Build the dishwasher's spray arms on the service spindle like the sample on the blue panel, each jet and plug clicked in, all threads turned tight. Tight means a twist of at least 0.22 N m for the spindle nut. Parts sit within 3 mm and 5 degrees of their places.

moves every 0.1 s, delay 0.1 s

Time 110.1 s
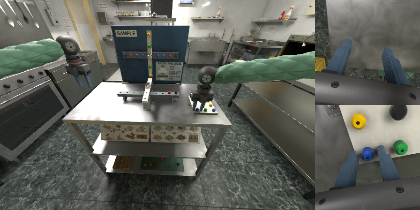C537 R560602369500600500600500495032e663512303 L391573391500600500599500484050e319537289

hold
R501499499500500500468
hold
hold
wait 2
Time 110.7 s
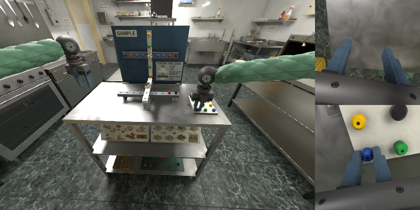C537 R560602369500600500600500495017e663512303 L391573391500600500599500484050e319537289

hold
R501494499
R500486499
R496480502
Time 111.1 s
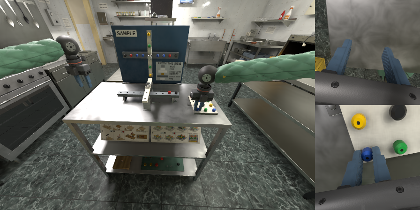C537 R560600369500600500600500495017e663512303 L391573391500600500599500484050e319537289

R490479506
R479478512e478486520
R469479519e467483529
R460480524e461485535
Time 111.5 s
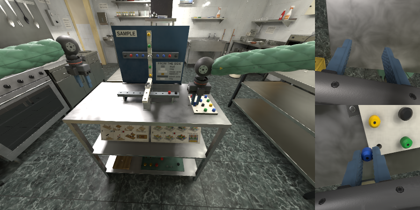C537 R551590375500600500600500495017e655506309 L391573391500600500599500484050e319537289

R457483526e457489537
R456485527e456491536
R456485526e455493534
R457486526e454495533
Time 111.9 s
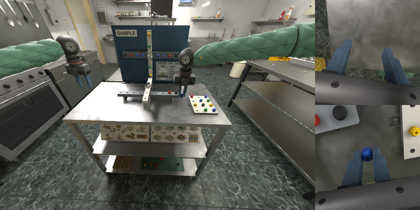C537 R534584385500600500600500495017e643501319 L391573391500600500599500484050e319537288

R457489526e454498532
R459493525e454501530
R465498522e459504526
R474501516e468507521
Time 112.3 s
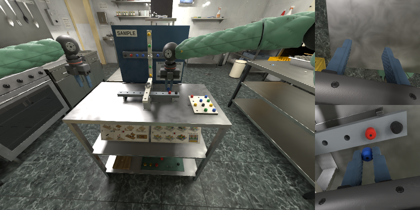C537 R516581396500600500600500495017e624498331 L391573391500600500599500484050e320537288

R484506509e478509516
R494506503e487508510
R499502501
hold
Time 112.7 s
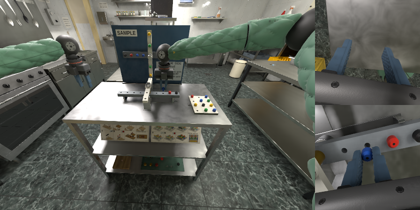C537 R509583401500600500600500495017e616499336 L392573391500600500599500484050e320537288

hold
hold
R501503498
R501508498
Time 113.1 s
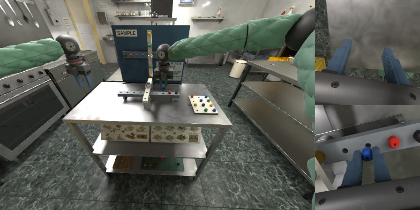C537 R509583401500600500600500495017e616499337 L391573391500600500599500484050e320537288

R501509499
R501509499
R501510498
R501511498
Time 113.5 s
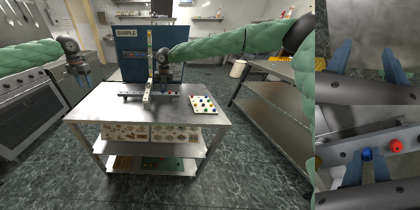C537 R509588401500600500600500495017e616501338 L391573391500600500599500484050e320537288

R501511499
R501510499
hold
hold
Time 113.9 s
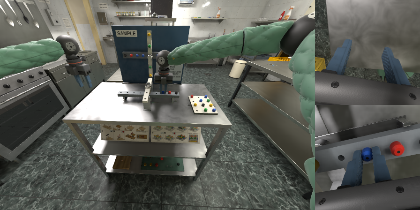C537 R509590401500600501600500495017e616503339 L391573391500600500599500484050e320537289

R501505499
R501501499
R501498499e494500503
R501496499e494500503
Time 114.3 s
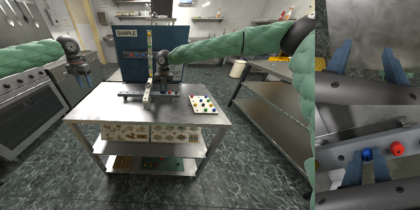C537 R509590401500600500600500495017e616503339 L391574391500600500599500484050e320537289

hold
hold
hold
hold
R500497498500500500515
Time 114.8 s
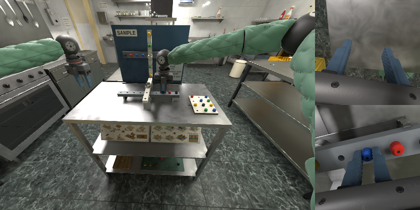C537 R509590401500600500600500495017e616502338 L391573391500600500599500484050e320537288

R500498498
hold
hold
R501498499
R502496499
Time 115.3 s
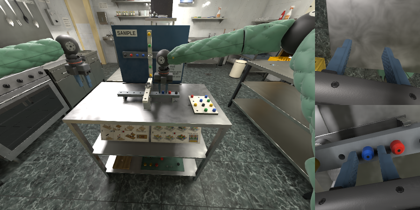C537 R509590400500600500600500495032e615502338 L391573391500600500599500484050e320537288

R502489499
R503482499
R509480498
R517483497
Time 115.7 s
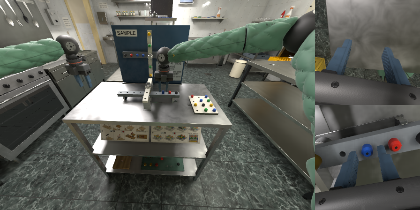C537 R510586400500600500600500495032e616500337 L391573391500600500599500484050e320537288

R528488496e516500492
R538493495e523502488
R546499494e530507485
R549504493e532512485
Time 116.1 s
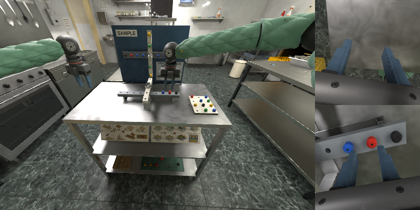C537 R521581399500600500600500495032e626499331 L392573391500600500599500484050e320537288

R551506493e533513483
R551508494e531514483
R551510494e531515482
R551511493e529515482
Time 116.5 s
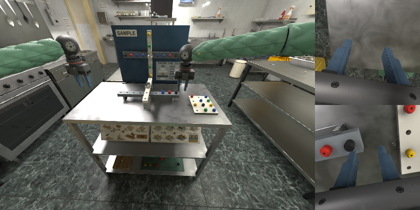C537 R542584397500600500600500496032e642503321 L391573391500600500599500484050e319537288

R550513493e528516481
R549514494e526518482
R543516494e521517485
R535518495e515515490
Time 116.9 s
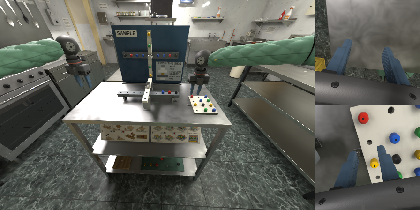C537 R563590394500600500600500495032e656509310 L391573391500600500599500484050e319537288

R523519497e508513497
R511518498e501511504
R504516499e498509507
R501511499
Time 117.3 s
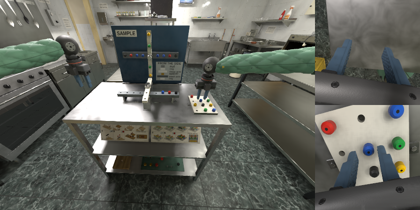C537 R574598393500600500600500495032e662514306 L391573391500600500599500484050e319537289

R501505499
hold
hold
hold
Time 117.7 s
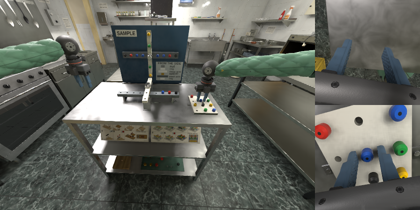C537 R574602393500600500600500495032e662516306 L391573391500600500599500484050e319537288

R500499499500499500468
hold
hold
hold
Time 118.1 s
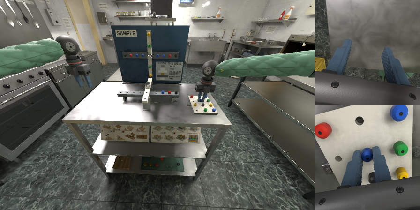C537 R574602393500600500600500496017e662516307 L391573391500600500599500484050e319537289

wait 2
R501494499
R501486499
R498477499500499500500
R493472499500496500500e491490506
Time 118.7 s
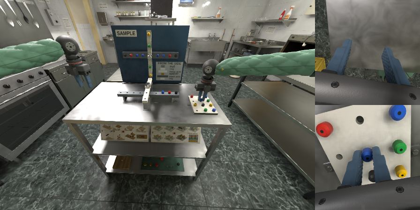C537 R574599393500600500600500496017e662515306 L391573391500600500599500484050e319537288

R484471501500494500500e485487511
R472472502500493500500e479487518
R462476503499492500500e473488525
R455480504500491500500e468488529
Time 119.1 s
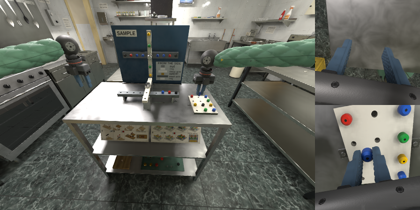C537 R567587394500600500600500504017e658509308 L391573391500600500599500484050e319537289

R453487504500491500500e466490529
R451489504500491501500e463493531
R451491504500491501500e463496530
R450493503500491501500e461497530
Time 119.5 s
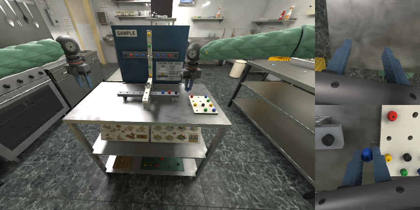C537 R546581396500600499598500518017e644503319 L391574391500600500599500484050e319537288

R451495504500492500500e460498529
R451496504501491500500e458500529
R450498504501491500500e457502528
R450499504500491501500e456503527
